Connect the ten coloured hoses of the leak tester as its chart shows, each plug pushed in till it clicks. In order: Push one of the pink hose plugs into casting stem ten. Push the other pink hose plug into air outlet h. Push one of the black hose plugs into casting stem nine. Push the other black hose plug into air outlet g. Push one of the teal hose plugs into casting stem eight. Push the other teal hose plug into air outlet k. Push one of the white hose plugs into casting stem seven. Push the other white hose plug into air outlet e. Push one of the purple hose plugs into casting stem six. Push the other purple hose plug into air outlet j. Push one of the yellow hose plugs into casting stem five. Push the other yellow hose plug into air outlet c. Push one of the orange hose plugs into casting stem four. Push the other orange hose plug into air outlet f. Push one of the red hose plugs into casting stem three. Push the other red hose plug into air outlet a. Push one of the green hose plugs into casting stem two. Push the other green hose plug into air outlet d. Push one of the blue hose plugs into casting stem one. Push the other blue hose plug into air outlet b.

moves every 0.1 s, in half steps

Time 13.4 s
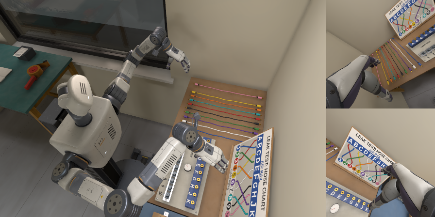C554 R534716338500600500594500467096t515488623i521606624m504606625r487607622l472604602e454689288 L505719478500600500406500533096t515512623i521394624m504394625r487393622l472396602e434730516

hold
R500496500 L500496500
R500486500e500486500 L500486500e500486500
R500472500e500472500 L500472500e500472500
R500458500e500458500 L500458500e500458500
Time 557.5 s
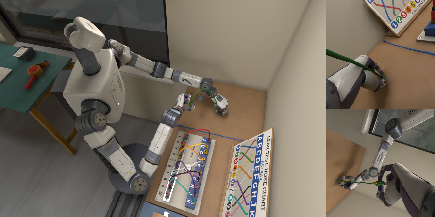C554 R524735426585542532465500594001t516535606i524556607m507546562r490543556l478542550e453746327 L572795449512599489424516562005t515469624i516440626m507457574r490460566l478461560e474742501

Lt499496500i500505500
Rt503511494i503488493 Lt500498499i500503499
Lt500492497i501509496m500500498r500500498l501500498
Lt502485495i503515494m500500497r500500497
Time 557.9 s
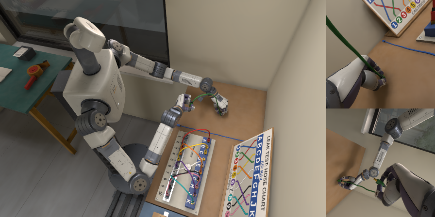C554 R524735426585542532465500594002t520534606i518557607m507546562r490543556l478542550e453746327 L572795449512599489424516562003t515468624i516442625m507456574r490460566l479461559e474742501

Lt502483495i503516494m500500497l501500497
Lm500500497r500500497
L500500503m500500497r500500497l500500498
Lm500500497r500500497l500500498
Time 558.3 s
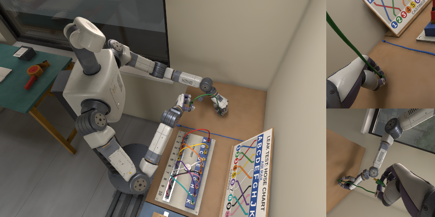C554 R524735426585542532465500594002t520534606i519557607m507546562r490543556l478542550e453746327 L572795449512599489424516562001t515466624i517443625m507456570r490460562l479461556e474742501

Li502516493m500500497r500500497l500500498
hold
Lt502488496i502514495m500500497r500499497l500499498
Lt501493498i501508498m500500497l500499498
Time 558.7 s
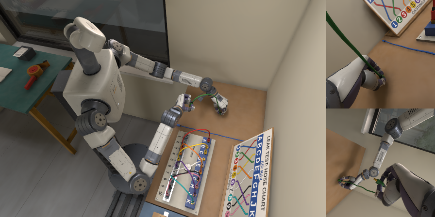C554 R524735426585542532465500594002t520534606i519557607m507546562r490543556l478542550e453746327 L572795449512599489424516562002t515466624i516443625m507456567r490460559l479460554e474742502

Lt501494498i501506498m500500497
Lm500499498r499499499l500499499
Ll500499499
Lr500498499
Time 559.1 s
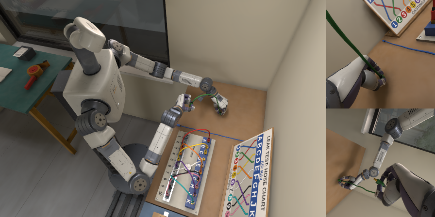C554 R524735426585542532465500594002t520534606i519557607m507546562r490543556l478542550e453746327 L572795449512599489424516562003t515467624i516443625m507455564r490458557l478459552e474742502

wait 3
Lt500497499i500504499
Lt500501500i500501500
Lt500502500i500498500
Rt500511495 Lt500504500i499496500
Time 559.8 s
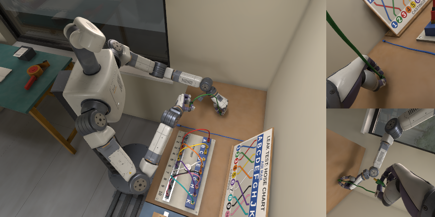C554 R524735426585542532465500594002t520534606i519557607m507546562r490543556l478542550e453746327 L572795449512599489424516562006t515469624i516441625m507455564r490457556l478459551e474742502

hold
Lt500502500i499495500m500500501r500501501l500500501
Lt500499500m500502504r500502504l500501504
Lt500499500m500501503r500501504l500501503
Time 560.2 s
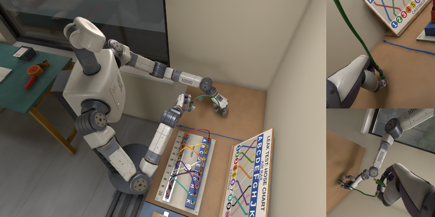C554 R524735426585542532465500594002t519534606i519557607m507546562r490543556l478542550e453746327 L572795449512599489424516562009t515471624i515436625m507456566r490459559l478459554e474742502

Li500499500m500502505r500501503
Lm500502504r500500502l501502503
L502498501m500502504r500500502
L502498504m500500502r500500502l501501503
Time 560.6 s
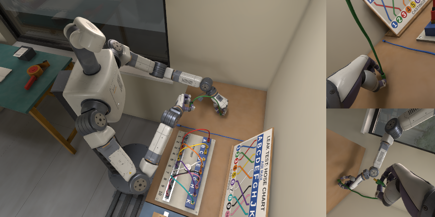C554 R524735426585542532465500594002t519534606i519557607m507546562r490543556l478542550e453746327 L572795449512599489424516562008t515471624i515435625m507459571r490459562l479461557e474742502

Lm499499502r500500502
Lt500501500r499500502l500500502
Lm500499502r499500502
Lr500500502
hold
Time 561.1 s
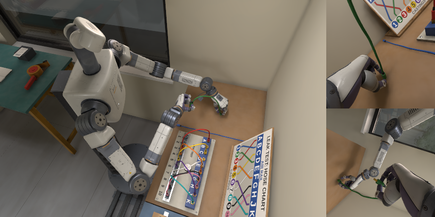C554 R524735426585542532465500594002t519534606i519557607m507546562r490543556l478542550e453746327 L572795450512599489424516562010t515471624i515435625m507457573r490459565l479461559e474742502

Lm500499501r500501501
Lr500501501
L500500497503500500500
L500500494509498502500
L501500490514498505500
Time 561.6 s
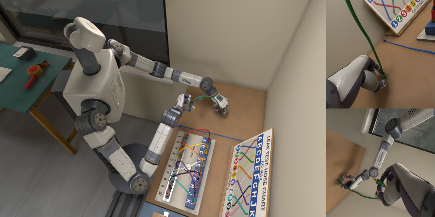C554 R524735427585542532465500594002t519534606i519557607m507546562r490543556l478542550e453746327 L572795449512599491423515563010t515471624i515435625m507457574r490460566l479461559e475742501

L501500490516498506500
L499502492513498506500
L500500494510498504500
L500500497506498502500
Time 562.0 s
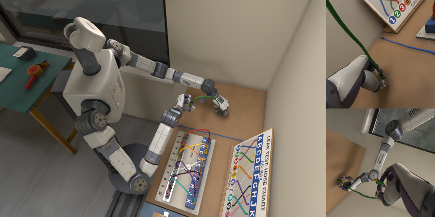C554 R524735426585542532465500594002t519534606i519557607m507546562r490543556l478542550e453746327 L572795448508600500422506562010t515471624i515435625m507457574r490460566l479461559e477741499

hold
hold
hold
hold
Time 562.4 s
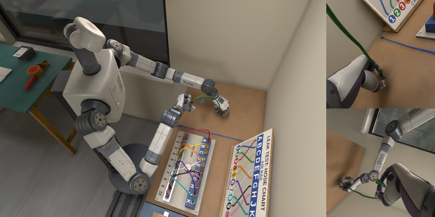C554 R524735426585542532465500594002t519534606i519557607m507546562r490543556l478542550e453746327 L572795448508600501422505562010t515471624i515435625m507457574r490460566l479461559e477740498

hold
hold
hold
hold
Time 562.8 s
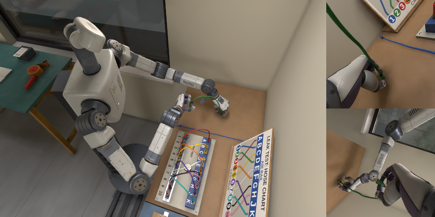C554 R524735426585542532465500594002t519534606i519557607m507546562r490543556l478542550e453746327 L572795448508600501422505562010t515471624i515435625m507457574r490460566l479461559e477740498

hold
hold
Rt500512494
hold
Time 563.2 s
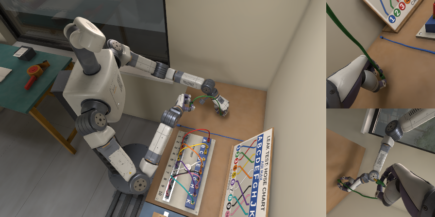C554 R524735426585542532465500594002t519534606i519557607m507546562r490543556l478542550e453746327 L572795448508600501422505562010t515471624i515435625m507457574r490460566l479461559e477740499

Lt500496500i500505500
L503500500499498504500
L504500501498498506500i500505500
Lt500497500i501506500
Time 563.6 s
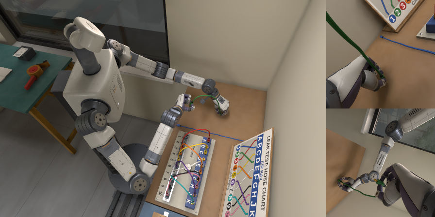C554 R524735426585542532465500594002t518534606i519557607m507546562r490543556l478542550e453746327 L572795448506600501421504561005t515468624i515440626m507457574r490460566l479461559e478740498

Lt500497500
Lt500499500i500502499
L500498500t501493498i501508497m500500499r500500499l500499499
Lt501486495i502514494m500500497r500500497l501499498
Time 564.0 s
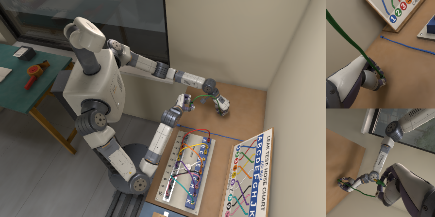C554 R524735426585542532465500594002t518534606i519557607m507546562r490543556l478542550e453746327 L573795448505600500421504561004t515468624i516442626m507456574r490460566l479461559e478740498

Lt502483494i503516494l501499497
Lm500500497r500500497
Li503516494m500500497r500500497l500500498
Lm500500497r500500497l500500498
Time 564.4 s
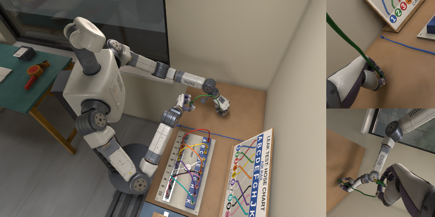C554 R524735426585542532465500594002t518534606i519557607m507546562r490543556l478542550e453746327 L573795448505600500421504561001t515466624i517443625m507456570r490460562l479460556e478740498

Lm500500497r500500497l500500498
hold
Lm500500497r500499497l500499498
R499502502 L500498500
R491510519501496498500 L500476500m500500497r500499498l500499498
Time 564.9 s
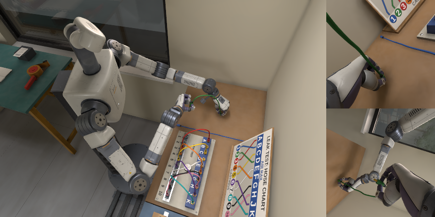C554 R524735426585542532465500594002t518534606i519557607m507546562r490543556l478542550e453746327 L573795448505600500421504561001t515466624i517443625m507456566r490459558l479459553e478740498

R481522542503492497500 L499448502499500502500
R470534570502486494500 L494412510496500502500m500499498r500499499l500499499
R462544589504482493500 L484390524490500505500
R456552605504480493500e492532560 L474372536488500508500e500472564
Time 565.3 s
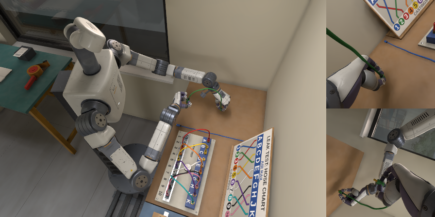C554 R519741438583539540457499590002t518534606i519557607m507546562r490543556l478542550e452750333 L571780450504600498421505561002t515466624i517443625m507455563r490458557l478458552e478737504

R452556612505480491500 L466368545485500511500t503484495r499499499l500500499
R452556612505478491500 L454380561480500514500
R453556608505478491500 L444402576473500516500
R458550596504482493500t501515492i503485491 L436434585470500519500
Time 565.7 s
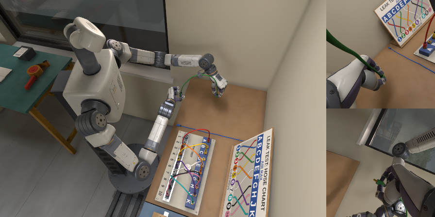C554 R510752460579532552445499584002t518534606i519557607m507546562r490543556l478542550e452755345 L563757460497599485420507560002t515466624i517443625m507455563r490458556l478458551e475733518

R464544586502484494500t502517490i504483489e506508551 L437458586470500519500
R469536571502486494500t502520488i504481487 L444476576473500519500
R475530558504488495500t502516491i503484490 L453484562475500516500
R485518535503492497500t501512494i502488493r500501499 L471490536
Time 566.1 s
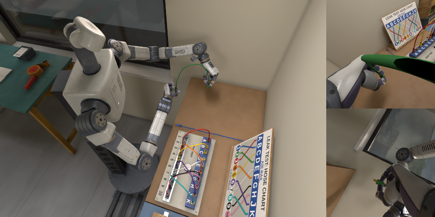C554 R503759476575528560437500578002t517535606i519557607m507546562r490543556l478542550e453756354 L551750474486593467419509558002t515466624i517443625m507455563r490458556l478458551e465732529

Rt502511494 L487496515493500505500
hold
R500502497
Lt501484495i502518493r500499500
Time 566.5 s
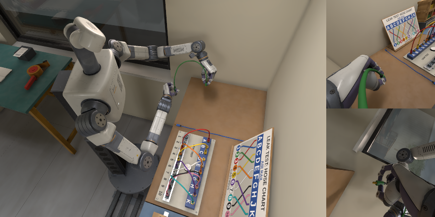C554 R502760478574527561436500577001t516535605i525556607m507546562r490544555l478542550e454756355 L549750476485592464419509558002t515466624i517443625m507455563r490458556l478458551e464732531

hold
B500500497
Rt505511495r500499501 B500500489
B500500477
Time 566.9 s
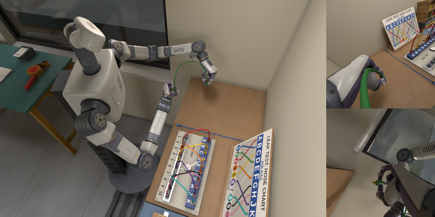C554 R503760477575528561437500578001t516535605i525556607m507546562r490544555l478542550e453756354 L550750474484592464420509559002t514467624i516443625m507455563r490457556l478458551e465732530

Ri496488492 L501500498 B500500464
B500500452
B500500442
Ri501488493 B500500434
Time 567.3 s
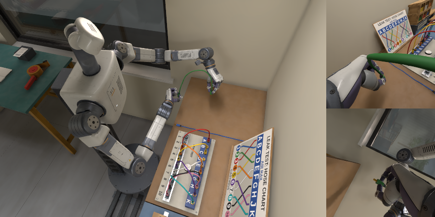C554 R509760463582528551447500585002t520534606i518557607m507546562r490543556l478542550e444756348 L555750455480592467428509569002t514467624i516443625m507455563r490457556l478458551e478732520

B500500427
B500500422
Rt502512494i497487492 B500500419
B500500419
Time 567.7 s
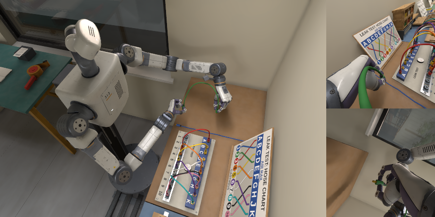C554 R515760438591528531467500594002t519534606i524556608m507546562r490543556l478542550e427756340 L558750420473592472445509583002t514467624i516443625m507455563r490457556l478458551e497732501

B500500421
B500500424
B500500429
B500500437
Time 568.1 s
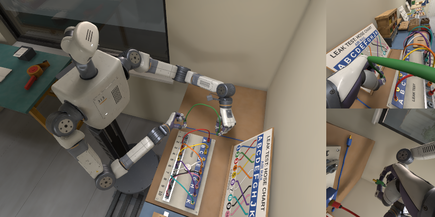C554 R515760412596528511489500599002t519534606i521557608m507546562r490543556l478542550e407756335 L553750384467592479465509593002t514467624i516443625m507455563r490457556l478458551e512732477

B500500447
B500500457
B500500468
B500500481
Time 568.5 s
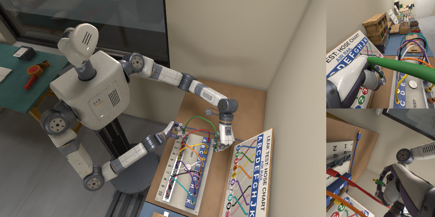C554 R512760397596528498502500600002t519534606i521557608m507546562r490543556l478542550e396756335 L547750365465592483477509597002t514467624i516443625m507455563r490457556l478458551e518732462

Rt500513493
hold
hold
hold
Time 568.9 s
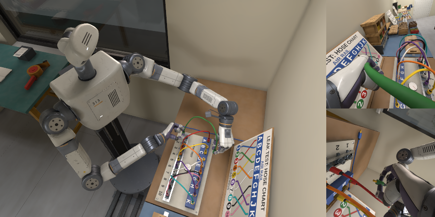C554 R512760395596528497503500600002t518535606i521557608m507546562r490543556l478542550e395756335 L546750363465592483478509597002t514467624i516443625m507455563r490457556l478458551e518732461

hold
hold
hold
Re509488481
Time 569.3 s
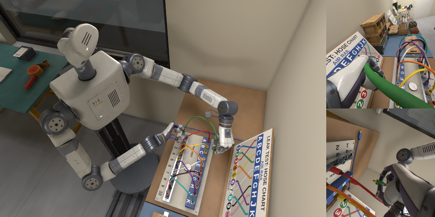C554 R512760395596527497503500600002t517535606i521557608m507546562r490543556l478542550e395756335 L546750363465592483478509597002t514467624i516443625m507455563r490457556l478458551e518732461

Re520470456
Re527456442
Re530454444
Re530456451
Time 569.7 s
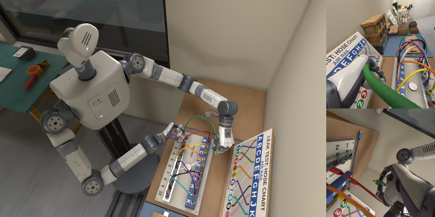C554 R512760395596527497503500600002t517535605i521557608m507546562r490543556l478542550e399749326 L546750363465592483478509597002t514467624i516443625m507455563r490457556l478458551e518732461

Re527458460
Re525460466
Re524464470
Re522466474
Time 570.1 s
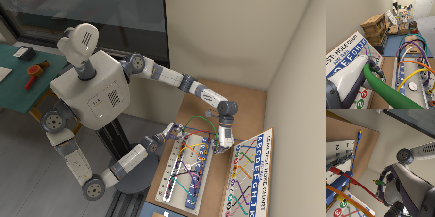C554 R512760395596527497503500600002t517535605i521557608m507546562r490543556l478542550e404741319 L546750363465592483478509597002t514467624i516443625m507455563r490457556l478458551e518732461

Re523466477
Re521466479
Re522468482
R500502500500502500500e518476489 L500502500500502500500
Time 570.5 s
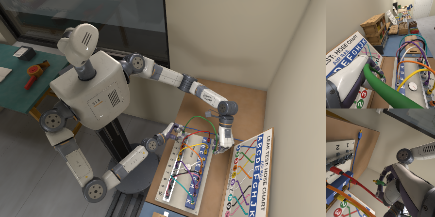C554 R512760395596527497503500600002t517535605i521557608m507546562r490543556l478542550e408735315 L546750363465592483478509597002t514467624i516443625m507455563r490457556l478458551e518732460

R500508503500512500500e502510510 L499506502500516500500
R499518507502524501500 L497514500500530500500
R499526510502534501500 L496520502500542500500
R499530510500538500500t502514493i500485491e465580579 L496524502500548500500
